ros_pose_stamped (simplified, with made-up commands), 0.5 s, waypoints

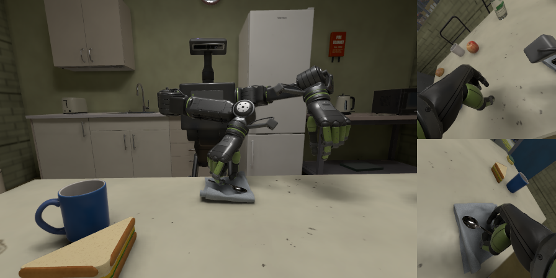R 551 97 767, 0 0 -100, 77 -64 0, 11, tips 17 28 106, 18 66 108, 6 43 74, -10 41 65, -22 39 60. L 558 340 861, 0 0 -100, -100 -8 0, 15, tips 15 -26 124, 15 -68 126, 7 -44 75, -10 -41 66, -22 -39 59. Camera 1056 93 989, -98 -9 -18, -9 100 -2
right_pose: {position: {x: 0.5506, y: 0.0974, z: 0.7671}, orientation: {x: 0.906, y: 0.423, z: 0.000, w: 0.002}}
right_gripper: {position: 0.0114}
right_thumb: {thumb_x: 0.0171, thumb_y: 0.0282, thumb_z: 0.1061}
right_index: {index_x: 0.0179, index_y: 0.0658, index_z: 0.1076}
right_middle: {middle_x: 0.0061, middle_y: 0.0434, middle_z: 0.0740}
right_ring: {ring_x: -0.0102, ring_y: 0.0407, ring_z: 0.0654}
right_little: {little_x: -0.0217, little_y: 0.0389, little_z: 0.0596}
left_pose: {position: {x: 0.5578, y: 0.3397, z: 0.8612}, orientation: {x: 0.734, y: -0.679, z: 0.001, w: 0.002}}
left_gripper: {position: 0.0151}
left_thumb: {thumb_x: 0.0151, thumb_y: -0.0256, thumb_z: 0.1244}
left_index: {index_x: 0.0153, index_y: -0.0676, index_z: 0.1256}
left_middle: {middle_x: 0.0067, middle_y: -0.0438, middle_z: 0.0745}
left_ring: {ring_x: -0.0097, ring_y: -0.0408, ring_z: 0.0656}
left_little: {little_x: -0.0216, little_y: -0.0394, little_z: 0.0594}

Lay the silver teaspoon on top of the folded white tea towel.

right_pose: {position: {x: 0.5483, y: 0.0930, z: 0.8126}, orientation: {x: 0.902, y: 0.431, z: 0.000, w: 0.003}}
right_gripper: {position: 0.0120}
right_thumb: {thumb_x: 0.0171, thumb_y: 0.0273, thumb_z: 0.1062}
right_index: {index_x: 0.0182, index_y: 0.0663, index_z: 0.1076}
right_middle: {middle_x: 0.0061, middle_y: 0.0435, middle_z: 0.0742}
right_ring: {ring_x: -0.0102, ring_y: 0.0397, ring_z: 0.0664}
right_little: {little_x: -0.0210, little_y: 0.0390, little_z: 0.0589}
left_gripper: {position: 0.0148}
left_thumb: {thumb_x: 0.0154, thumb_y: -0.0256, thumb_z: 0.1245}
left_index: {index_x: 0.0150, index_y: -0.0680, index_z: 0.1253}
left_middle: {middle_x: 0.0066, middle_y: -0.0437, middle_z: 0.0738}
left_little: {little_x: -0.0216, little_y: -0.0394, little_z: 0.0592}
